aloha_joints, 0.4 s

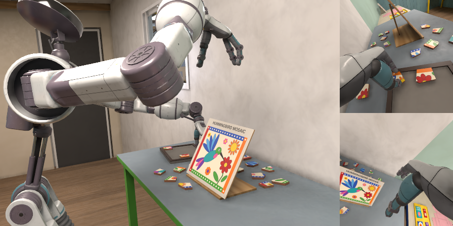R joints 107 54 -56 113 -107 101 -129, 648 -243 546, 0 0 -100, 100 0 0, 119, tips 21 -14 152, 30 130 154, 6 130 155. L joints 76 46 -68 68 108 -71 -59, 751 297 49, -18 -4 -98, -30 95 2, 14, tips 20 -33 154, 23 -80 155, 9 -55 79. Torso joints 531. Base. Camera 221 -1223 538, 23 96 -16, 97 -24 -6
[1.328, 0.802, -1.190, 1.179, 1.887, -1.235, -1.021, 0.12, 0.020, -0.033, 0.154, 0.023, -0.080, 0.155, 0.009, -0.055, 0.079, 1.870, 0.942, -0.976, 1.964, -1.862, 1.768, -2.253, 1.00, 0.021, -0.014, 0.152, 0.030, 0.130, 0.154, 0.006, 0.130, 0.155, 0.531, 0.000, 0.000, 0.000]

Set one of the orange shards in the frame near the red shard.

[1.325, 0.796, -1.189, 1.168, 1.886, -1.234, -1.028, 0.00, 0.023, -0.055, 0.148, 0.026, -0.060, 0.148, 0.009, -0.055, 0.079, 1.870, 0.942, -0.976, 1.964, -1.862, 1.768, -2.253, 1.00, 0.021, -0.014, 0.152, 0.030, 0.130, 0.154, 0.006, 0.130, 0.155, 0.531, 0.000, 0.000, 0.000]
